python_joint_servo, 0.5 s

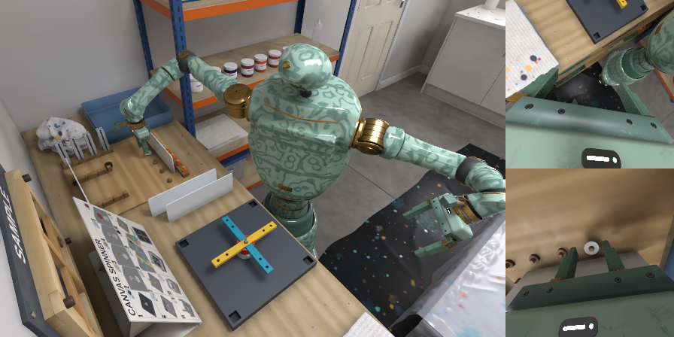R joints 77 118 -96 99 118 -76 28, 193 -654 58, -1 -1 -100, -47 -88 1, 46. L joints -24 80 60 110 163 -122 -10, 360 411 274, 15 -54 -83, -96 -27 1, 110. Torso joints 288. Base. Camera 977 171 934, -68 -26 -68, -39 92 4
right.servo_j([1.347, 2.065, -1.667, 1.724, 2.057, -1.320, 0.487])
right.gripper.move(0.046)
left.servo_j([-0.426, 1.396, 1.053, 1.926, 2.845, -2.125, -0.167])
left.gripper.move(0.110)
torso.move(0.288)
base.move(0.000, 0.000, 0.000)

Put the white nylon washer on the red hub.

right.servo_j([1.388, 2.063, -1.784, 1.737, 1.989, -1.225, 0.465])
left.servo_j([-0.426, 1.395, 1.051, 1.927, 2.843, -2.123, -0.169])
